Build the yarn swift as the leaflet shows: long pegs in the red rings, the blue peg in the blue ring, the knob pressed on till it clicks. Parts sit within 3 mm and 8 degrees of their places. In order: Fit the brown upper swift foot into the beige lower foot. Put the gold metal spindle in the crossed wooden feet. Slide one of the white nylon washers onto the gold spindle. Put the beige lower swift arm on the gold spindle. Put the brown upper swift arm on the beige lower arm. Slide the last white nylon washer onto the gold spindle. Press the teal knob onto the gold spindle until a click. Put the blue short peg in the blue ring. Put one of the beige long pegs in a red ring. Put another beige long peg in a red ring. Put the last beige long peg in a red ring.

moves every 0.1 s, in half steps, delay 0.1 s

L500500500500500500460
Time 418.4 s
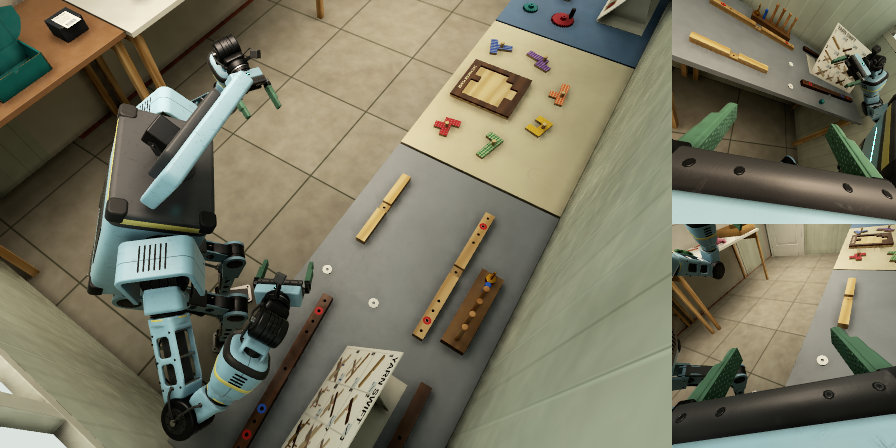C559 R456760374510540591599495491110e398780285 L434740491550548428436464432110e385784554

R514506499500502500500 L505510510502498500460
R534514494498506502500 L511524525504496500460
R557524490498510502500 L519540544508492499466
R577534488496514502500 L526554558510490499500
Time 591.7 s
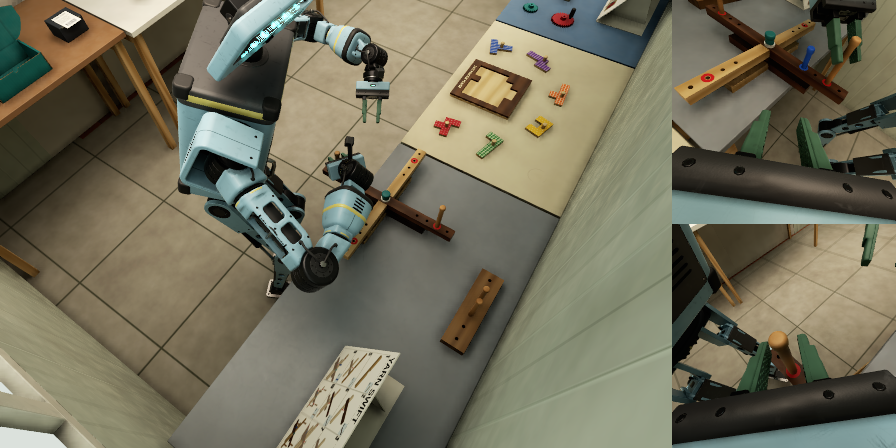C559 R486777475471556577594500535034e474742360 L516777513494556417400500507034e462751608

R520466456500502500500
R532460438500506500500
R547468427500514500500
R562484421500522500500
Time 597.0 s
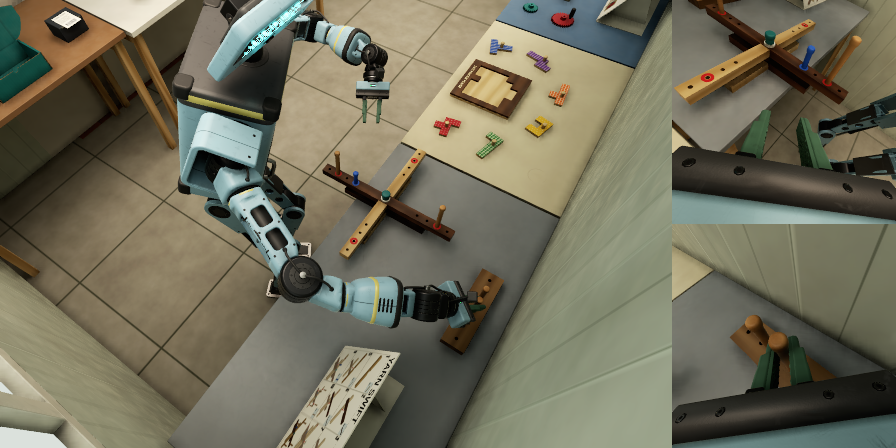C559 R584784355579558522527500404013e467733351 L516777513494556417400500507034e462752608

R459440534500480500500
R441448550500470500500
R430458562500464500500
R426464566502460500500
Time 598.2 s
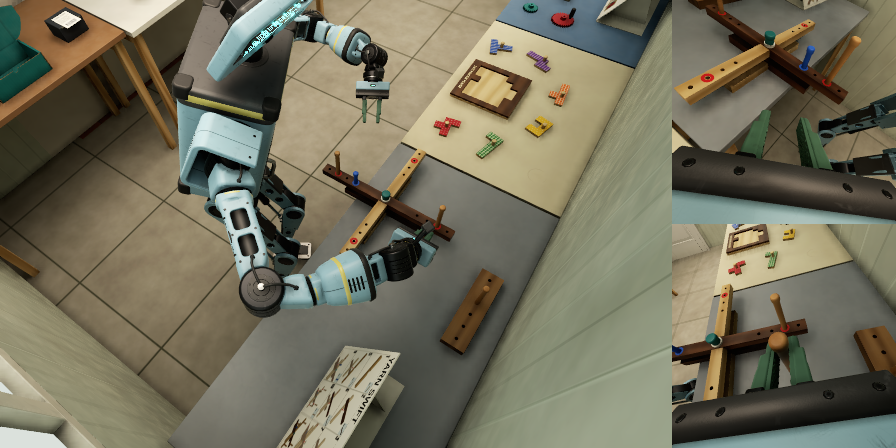C559 R547761400544558569584500446013e449723339 L516777513494556417400500507034e462751608

R477498611500470500500e544514520
R482506613500472500500e553520527
R486504612502474500500e558520532
R489506610502474500500e562518538
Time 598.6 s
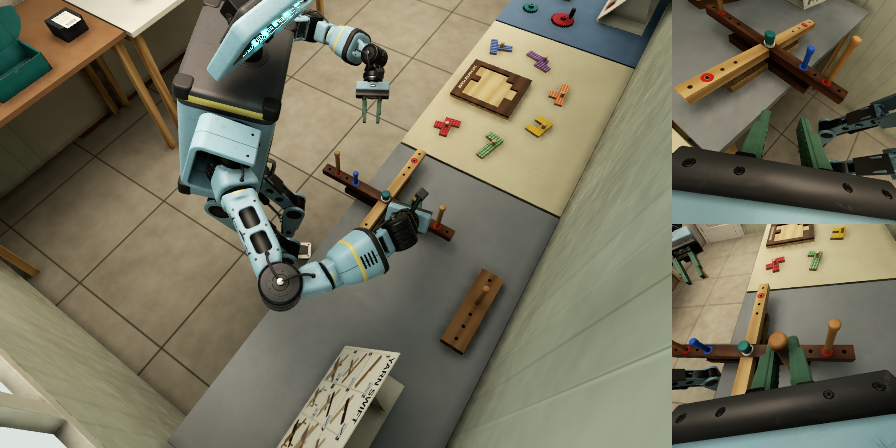C559 R543761424529557577594500465013e458725343 L516777513494556417400500507034e462752608

R490508612500476500500e565520543
R492506611500476500500e565520549
R489508610500476500500
R489508608500476500500
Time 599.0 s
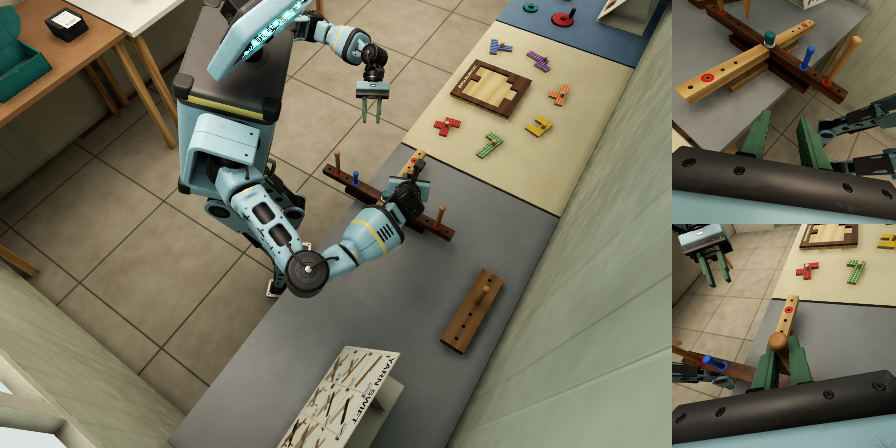C559 R540763448513557581599500483013e471730352 L516777513494556417400500507034e462752608

R489506610500476500500
R491506606500476500500
R490508600500478500500
R492506581500482500500
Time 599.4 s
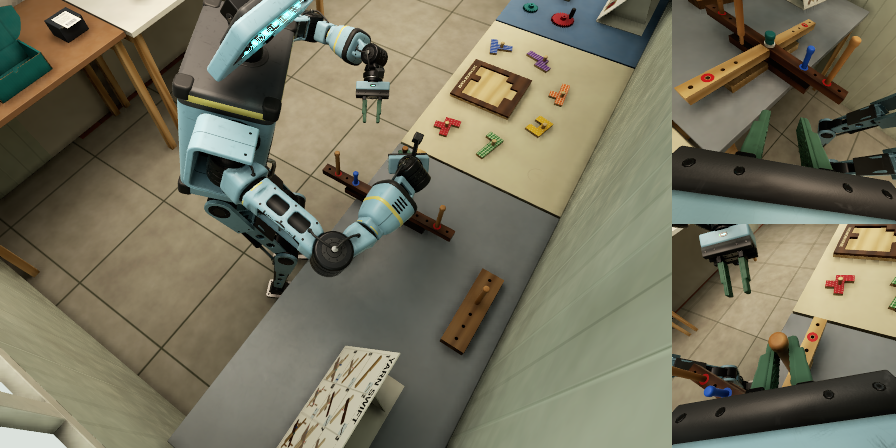C559 R538764471498557582600500502013e485734367 L516777513494556417400500507034e462752608

R492504561500486500500
R497500530
R499500510
hold
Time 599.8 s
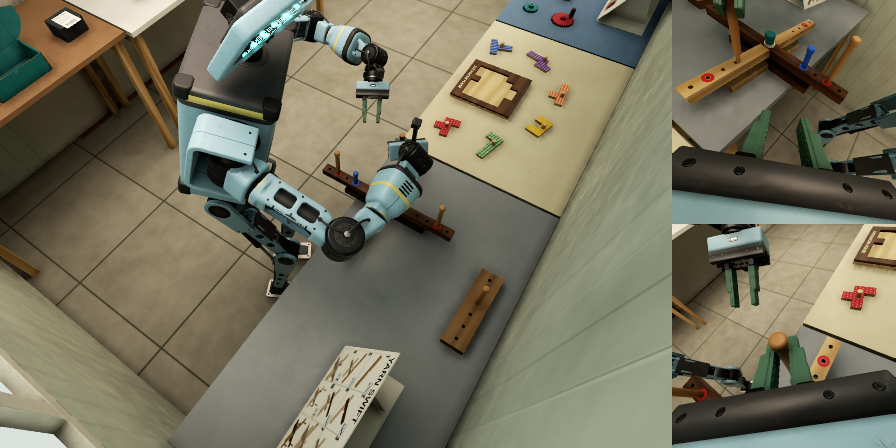C559 R537765482492557582600500510013e492735377 L516777513494556417400500507034e462752608

hold
R513502505500500500509
R529506511
R542508518500500500509
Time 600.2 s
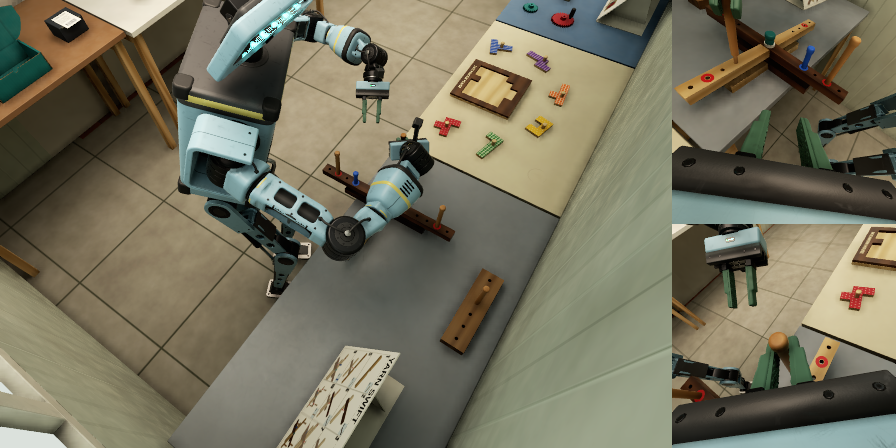C559 R539765482492557582600500510013e492735378 L516777513494556417400500507034e462752608

R548508521500500500509
R546510521
R540512518500502500509
R525516511
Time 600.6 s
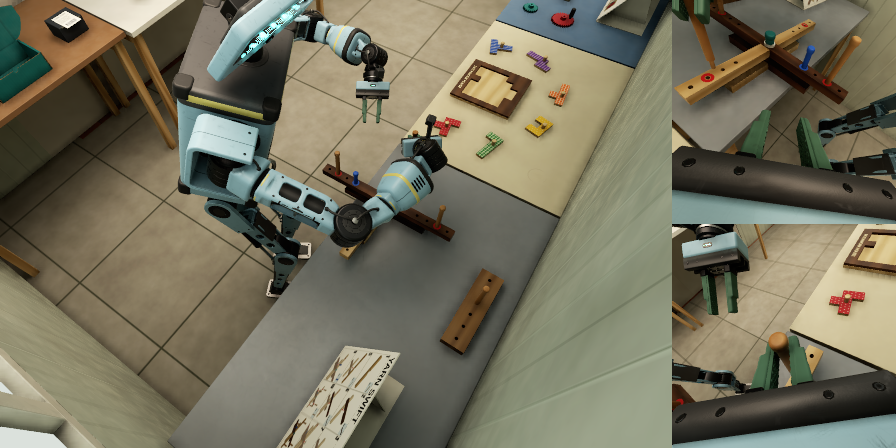C559 R548767487491557582599501510014e497736388 L516777513494556417400500507034e462752608

R511516505
R502512502
hold
hold
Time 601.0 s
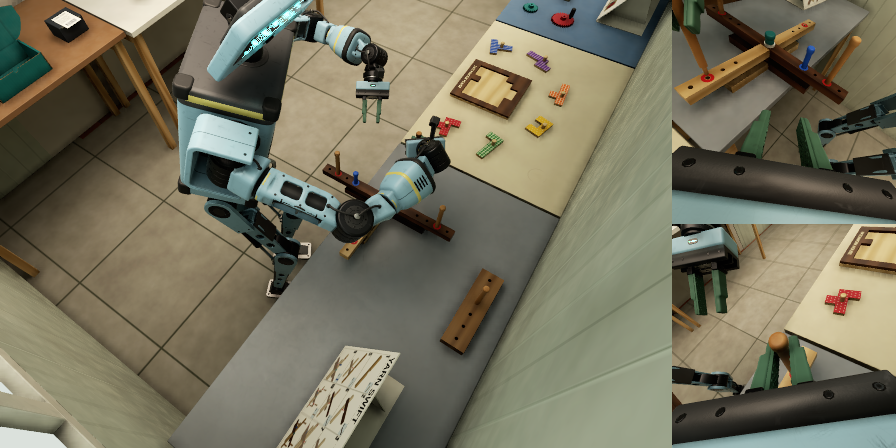C559 R551770488492557582600501509014e498737391 L516777513494556417400500507034e462752608

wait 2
R502502500
R502504500
R502506500
R500508500
R500508500
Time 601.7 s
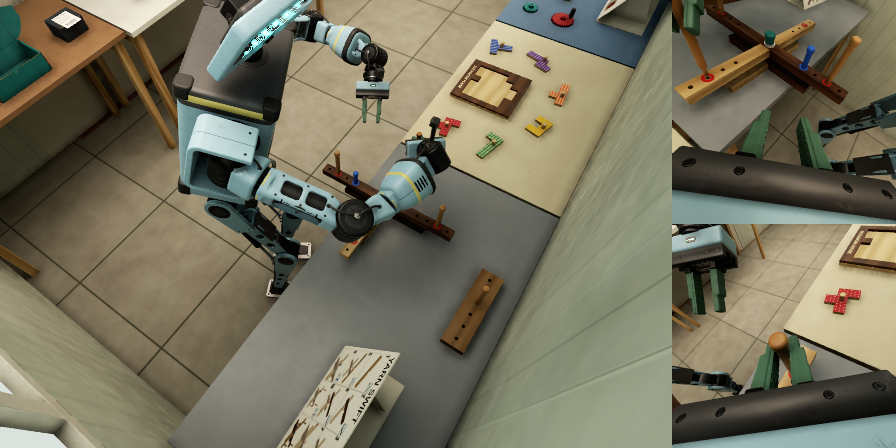C559 R551771488492557582600501509014e498737392 L516777513494556417400500507034e462752608

R500506500
hold
hold
hold
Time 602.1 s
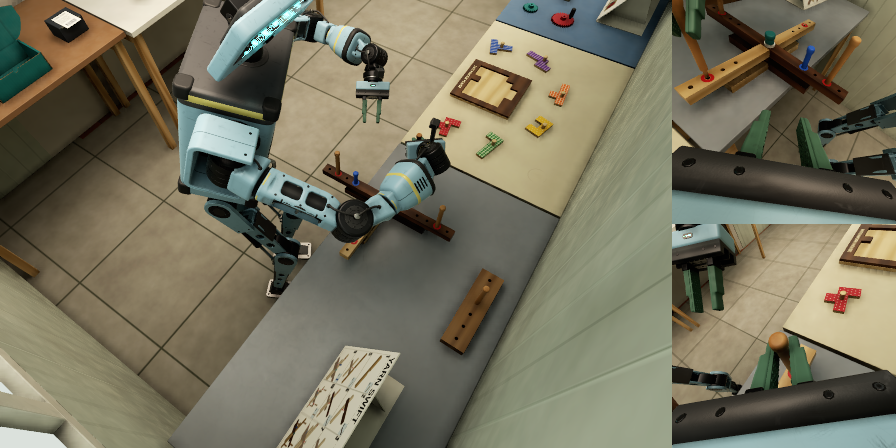C559 R551772488492557582600501509014e497738392 L516777513494556417400500507034e462752608

R500502500
R500506500
R500506500
hold
hold
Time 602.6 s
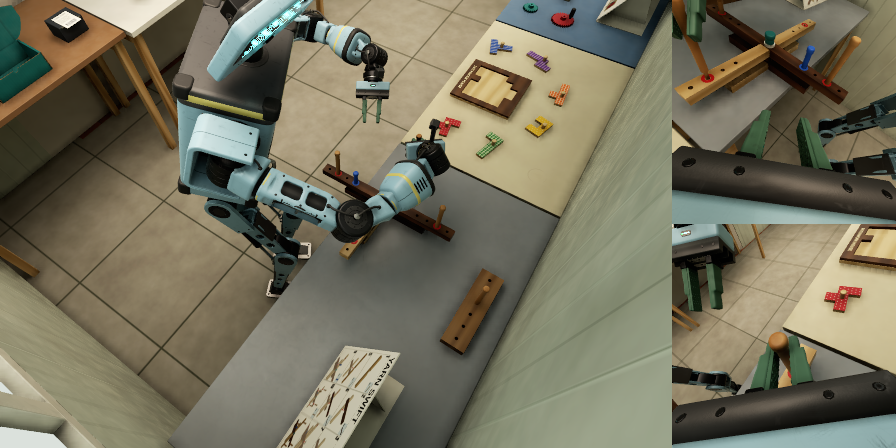C559 R551773488492557582600501509014e497738392 L516777513494556417400500507034e462752608

hold
R500498500
R500496500
R500494500
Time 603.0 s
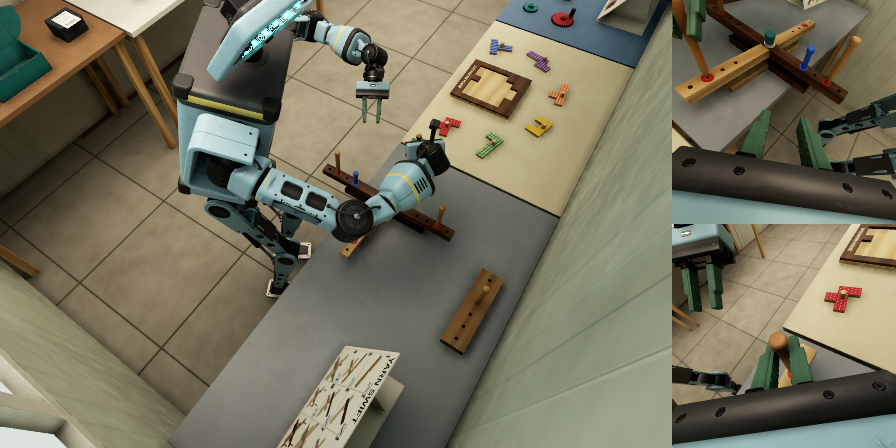C559 R551773488492557582600501509014e497738392 L516777513494556417400500507034e462752608

R500494500
R500494500
R500496500e502492498
R500496500e502492498
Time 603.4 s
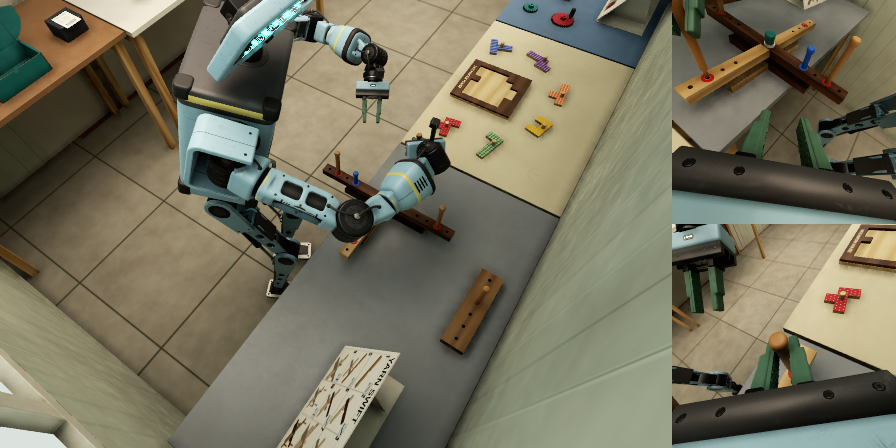C559 R551771488492557582600501509014e497738392 L516777513494556417400500507034e462752608

Re502496500
hold
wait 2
R500498500
hold
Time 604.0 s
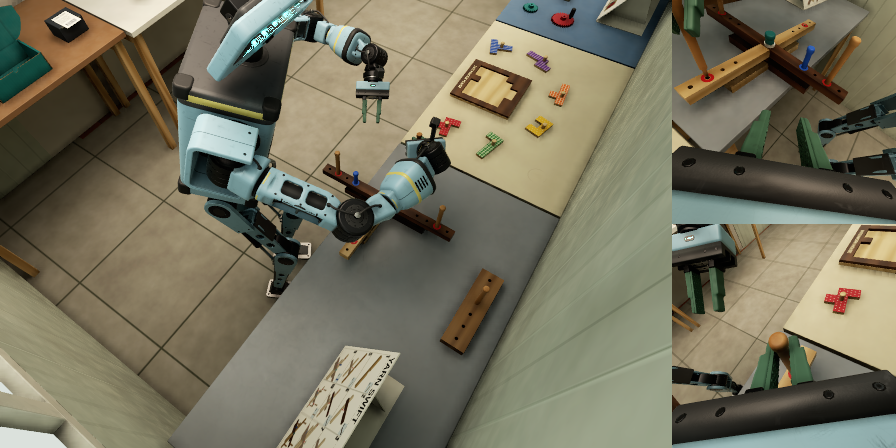C559 R551771488492557582600501509014e498737392 L516777513494556417400500507034e462751608

hold
R500502500
R500504500
R498506502
hold
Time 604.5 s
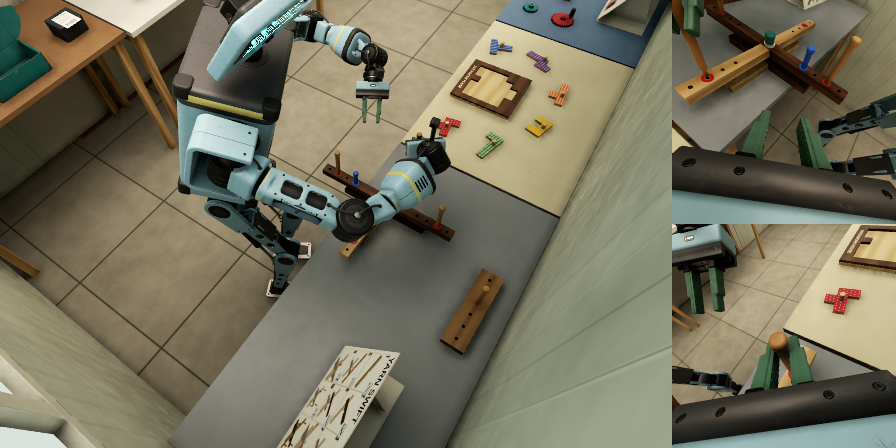C559 R551771488492557582600501509014e498737392 L516777513494556417400500507034e462751608

R500502500
hold
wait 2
R500502500
R500506500
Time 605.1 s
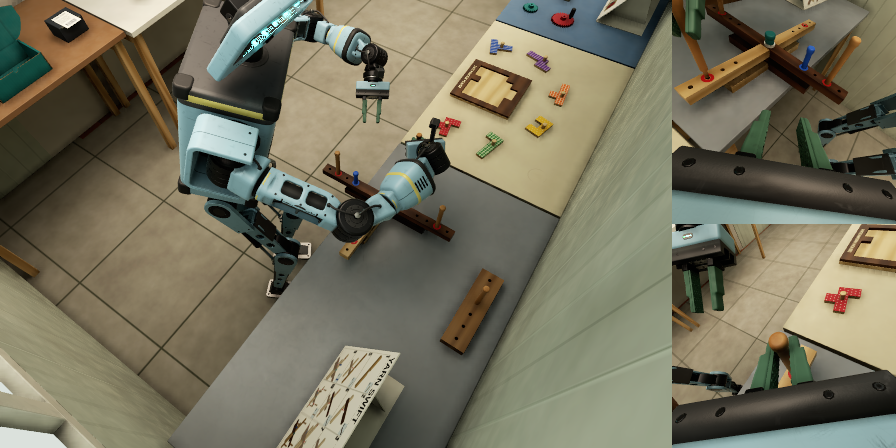C559 R551772488492557582600501509014e498737392 L516777513494556417400500507034e462751608

R500508500
hold
hold
hold
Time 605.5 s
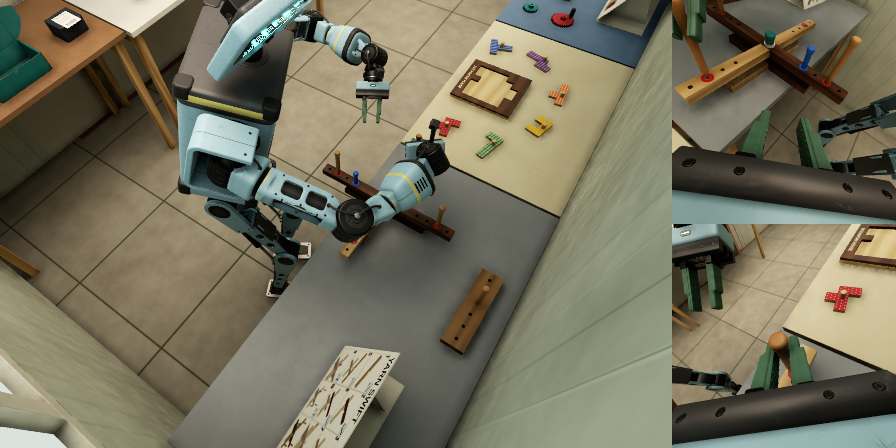C559 R551773488492557582600501509014e498738392 L516777513494556417400500507034e462751608

R500502500
R500506500
R500510500
R500512500
R500512500
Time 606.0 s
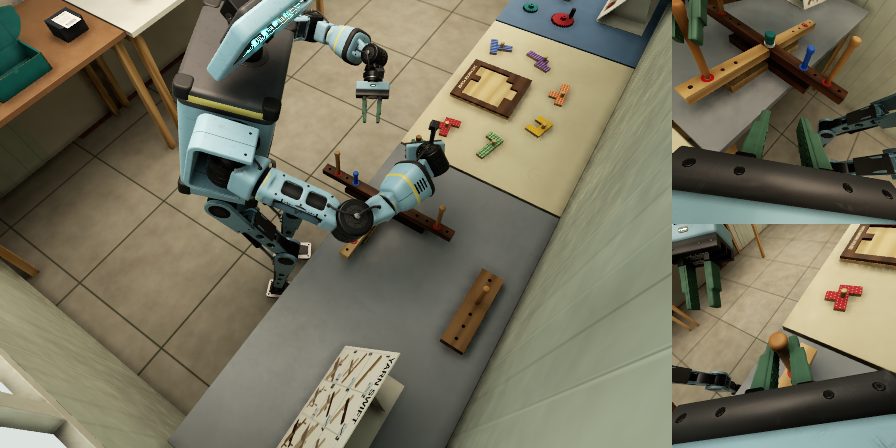C559 R551774488492557582600501509014e497738392 L516777513494556417400500507034e462751608

R500510500
R500510500
R500510500
R500508500
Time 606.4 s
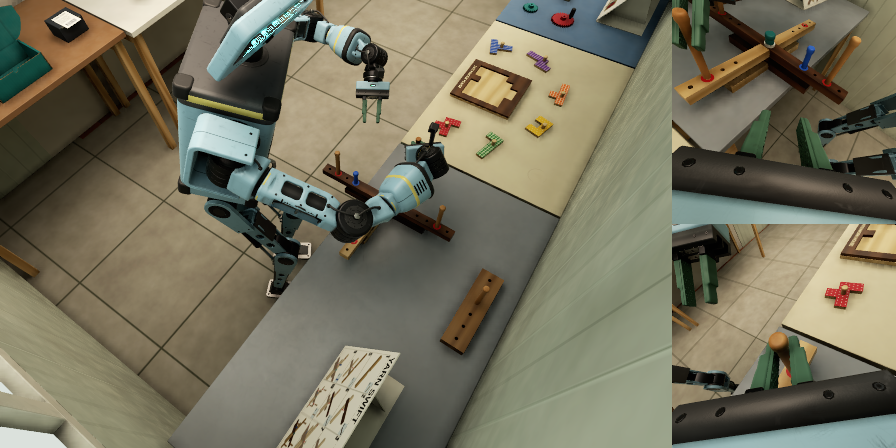C559 R551777488492557582600501509014e497739393 L516777513494556417400500507034e462751608

hold
hold
hold
R500500500500500500510
R500500500500500500503
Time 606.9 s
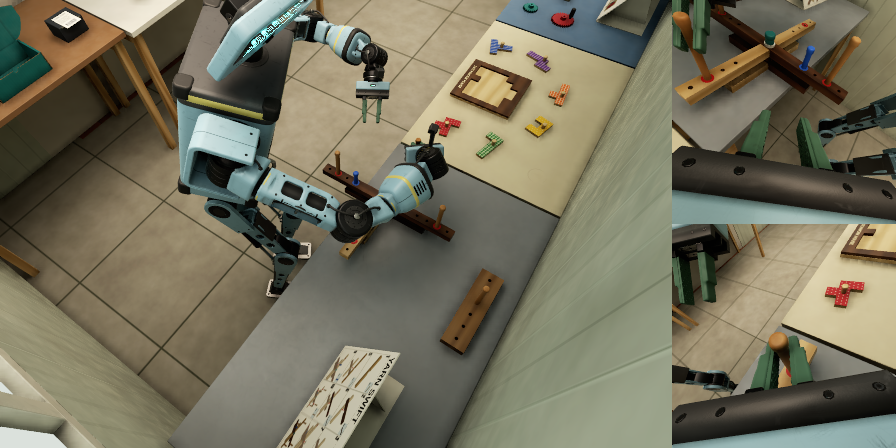C559 R551778488492557582600501509014e497740393 L516777513494556417400500507034e462751608

hold
hold
hold
hold
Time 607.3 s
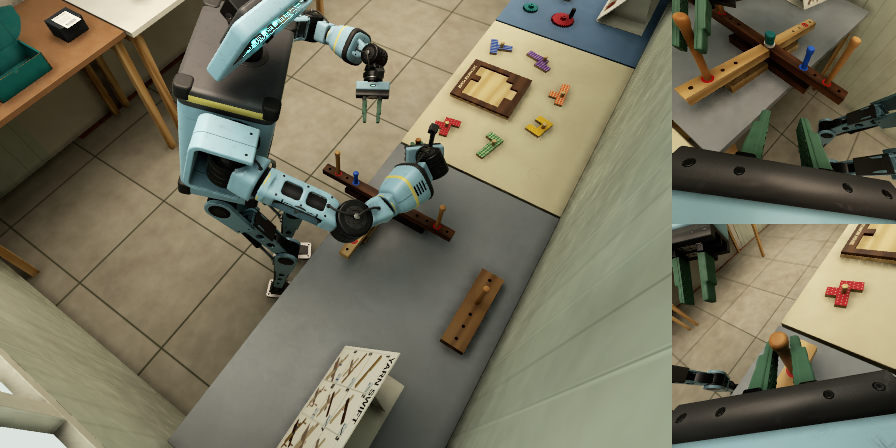C559 R551778488492557582600501509017e497740393 L516777513494556417400500507034e462751608

hold
R500500500500500500517
hold
hold
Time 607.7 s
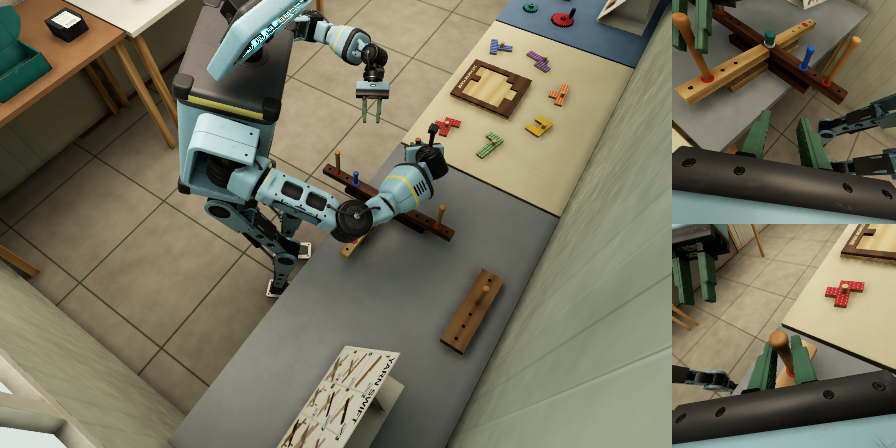C559 R551778488492557582600501509026e497740393 L516777513494556417400500507034e462751608

hold
R501492492
R501478476
R505462453
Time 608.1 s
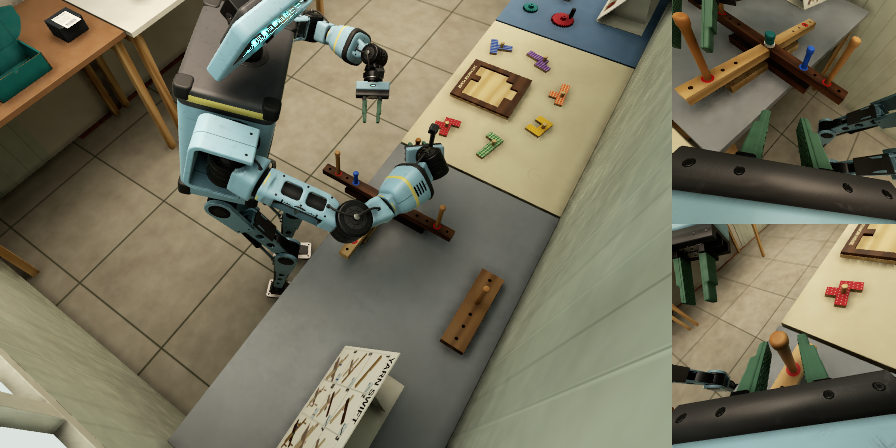C559 R551776487492557582600501509034e497740393 L516777513494556417400500507034e462752608

R509452433500506500500
R514450418500514500500
R517454410500524500500
R520456405500532500500
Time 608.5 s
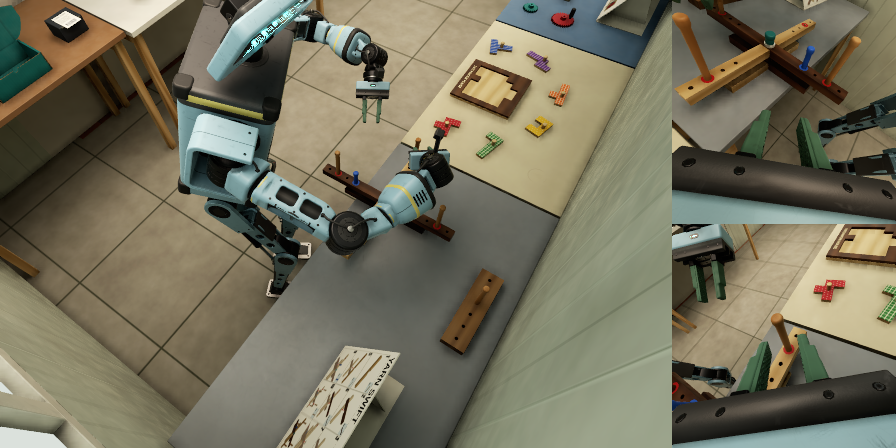C559 R554767472498557582600500502034e494735382 L516777513494556417400500507034e462751608

R522458405500534500500
R522458403502534500500
R522458401502532500500e455468434
R522462399500534500500
